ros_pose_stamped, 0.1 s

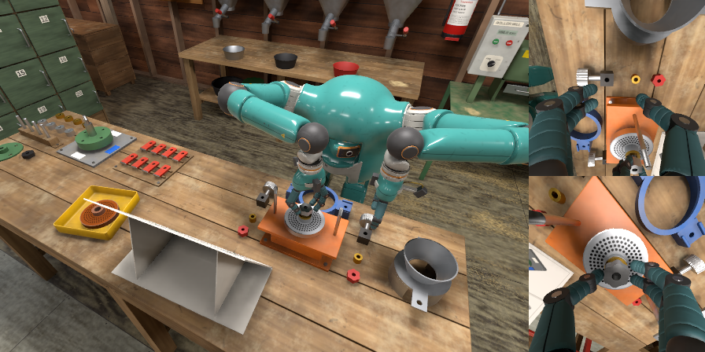R 494 -1 144, -3 2 -100, -76 65 3, 36, tips 0 -27 146, 12 27 147, -12 27 147. L 445 184 152, 0 0 -100, 100 0 0, 54, tips 0 36 145, 12 -35 147, -12 -35 147. Base. Camera 1025 134 726, -68 -34 -66, -44 90 -1
right_pose: {position: {x: 0.4941, y: -0.0007, z: 0.1435}, orientation: {x: 0.417, y: -0.909, z: -0.015, w: 0.007}}
right_gripper: {position: 0.0363}
right_thumb: {thumb_x: 0.0000, thumb_y: -0.0267, thumb_z: 0.1456}
right_index: {index_x: 0.0115, index_y: 0.0266, index_z: 0.1465}
right_middle: {middle_x: -0.0115, middle_y: 0.0267, middle_z: 0.1468}
left_pose: {position: {x: 0.4455, y: 0.1835, z: 0.1520}, orientation: {x: -0.708, y: -0.706, z: 0.000, w: 0.001}}
left_gripper: {position: 0.0537}
left_thumb: {thumb_x: 0.0000, thumb_y: 0.0360, thumb_z: 0.1452}
left_index: {index_x: 0.0115, index_y: -0.0349, index_z: 0.1467}
left_middle: {middle_x: -0.0115, middle_y: -0.0347, middle_z: 0.1468}
base: {forward: 0.0000, left: 0.0000, turn_left: 0.000}

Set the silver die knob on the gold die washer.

right_pose: {position: {x: 0.4862, y: 0.0026, z: 0.1447}, orientation: {x: 0.526, y: -0.851, z: -0.007, w: 0.006}}
right_gripper: {position: 0.0787}
right_thumb: {thumb_x: 0.0000, thumb_y: -0.0562, thumb_z: 0.1436}
right_index: {index_x: 0.0115, index_y: 0.0490, index_z: 0.1465}
right_middle: {middle_x: -0.0115, middle_y: 0.0491, middle_z: 0.1468}
left_pose: {position: {x: 0.4454, y: 0.1837, z: 0.1521}, orientation: {x: -0.708, y: -0.706, z: 0.000, w: 0.001}}
left_gripper: {position: 0.0539}
left_thumb: {thumb_x: 0.0000, thumb_y: 0.0362, thumb_z: 0.1452}
left_index: {index_x: 0.0115, index_y: -0.0352, index_z: 0.1467}
left_middle: {middle_x: -0.0115, middle_y: -0.0346, middle_z: 0.1468}
base: {forward: 0.0001, left: -0.0001, turn_left: 0.000}
